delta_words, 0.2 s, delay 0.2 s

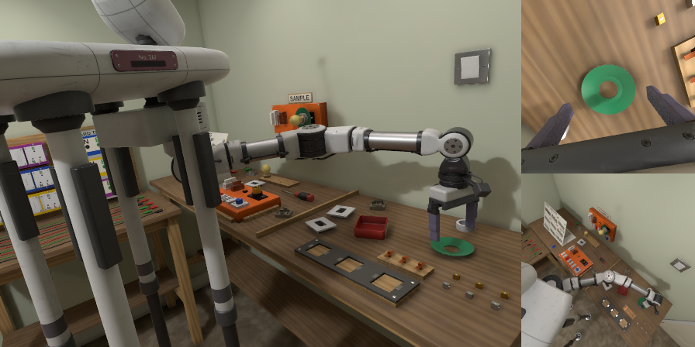R 438 407 735, 1 100 0, -94 0 -35, 110. Base. Camera 465, -3 26 96, 99 13 0

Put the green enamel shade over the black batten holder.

R left 1 down 35 away 2 open 1 B500500500
